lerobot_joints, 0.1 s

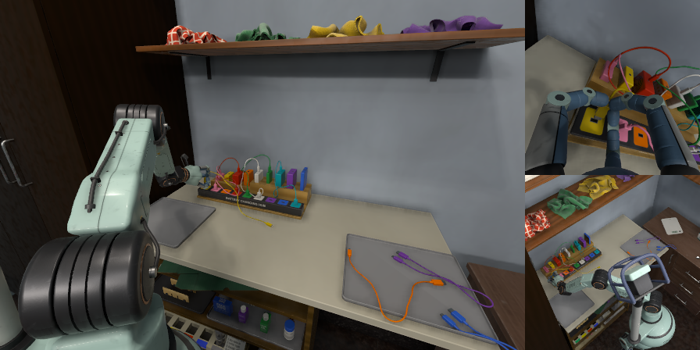R joints -36 59 75 66 -44 43, 706 341 100, 92 -9 -39, -7 -100 7, 5, tips 0 -15 132, 1 2 132, -12 8 132. Torso joints 309. Base. Camera -149 -291 551, 85 35 -40, 38 -93 0
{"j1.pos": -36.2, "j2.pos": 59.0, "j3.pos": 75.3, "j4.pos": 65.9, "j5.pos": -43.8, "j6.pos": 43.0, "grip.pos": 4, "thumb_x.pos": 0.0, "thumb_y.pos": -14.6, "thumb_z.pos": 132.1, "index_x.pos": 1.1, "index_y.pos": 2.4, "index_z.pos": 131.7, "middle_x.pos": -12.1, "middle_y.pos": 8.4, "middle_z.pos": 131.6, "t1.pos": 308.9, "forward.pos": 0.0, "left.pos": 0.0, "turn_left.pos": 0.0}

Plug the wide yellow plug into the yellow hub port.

{"j1.pos": -36.2, "j2.pos": 59.3, "j3.pos": 75.2, "j4.pos": 65.8, "j5.pos": -43.8, "j6.pos": 43.2, "grip.pos": 0, "thumb_x.pos": 0.0, "thumb_y.pos": -10.9, "thumb_z.pos": 130.1, "index_x.pos": -0.5, "index_y.pos": 0.2, "index_z.pos": 129.1, "middle_x.pos": -9.6, "middle_y.pos": 6.2, "middle_z.pos": 129.9, "t1.pos": 308.9, "forward.pos": 0.0, "left.pos": 0.1, "turn_left.pos": 0.0}
